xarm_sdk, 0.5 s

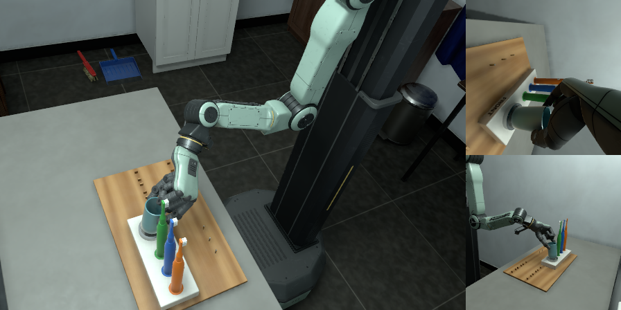R 599 122 975, 72 -4 -69, 5 100 0, 33, tips 19 21 149, 19 92 150, 8 54 76, -13 52 68. Camera 814 651 1836, -41 -53 -74, -87 47 15
arm.set_servo_cartesian([598.9, 122.0, 975.3, -179.7, 46.2, 177.3])
arm.set_gripper_position(243)
arm.move_thumb(19.5, 20.7, 148.6)
arm.move_index(19.4, 91.7, 149.9)
arm.move_middle(8.2, 53.9, 75.7)
arm.move_ring(-13.3, 52.2, 67.7)

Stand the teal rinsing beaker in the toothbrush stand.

arm.set_servo_cartesian([597.8, 122.1, 961.4, -180.5, 45.4, 177.1])
arm.set_gripper_position(132)
arm.move_thumb(20.4, 31.9, 147.5)
arm.move_index(20.5, 80.2, 148.5)
arm.move_middle(8.2, 53.4, 75.9)
arm.move_ring(-13.3, 52.3, 67.7)
